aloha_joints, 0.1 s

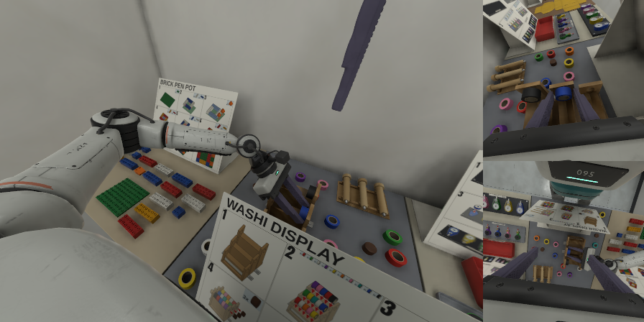R joints 154 7 -116 70 -27 102 -125, 372 -28 454, 0 0 -100, 0 100 0, 128. L joints 85 45 -99 100 -64 42 -55, 476 32 92, 5 -71 -70, -100 2 -9, 50. Torso joints 387. Base. Camera 144 44 517, 67 39 -63, 51 -86 0
[1.478, 0.786, -1.725, 1.744, -1.110, 0.728, -0.954, 0.39, 2.680, 0.118, -2.032, 1.229, -0.472, 1.772, -2.188, 1.00, 0.387, 0.000, 0.000, 0.000]

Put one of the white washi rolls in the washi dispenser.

[1.491, 0.794, -1.720, 1.753, -1.106, 0.739, -0.946, 0.44, 2.681, 0.118, -2.032, 1.230, -0.472, 1.771, -2.188, 1.00, 0.387, 0.000, 0.000, 0.000]
